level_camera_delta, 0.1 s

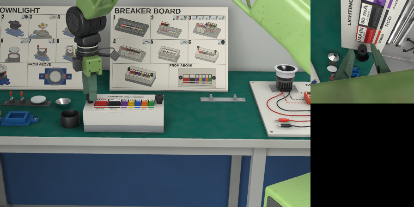R -199 660 1438, -1 100 0, 43 0 -90, 44. Base. Camera 744, 0 43 90, 100 0 0

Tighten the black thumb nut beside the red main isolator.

R500476500500500500499 B500500500
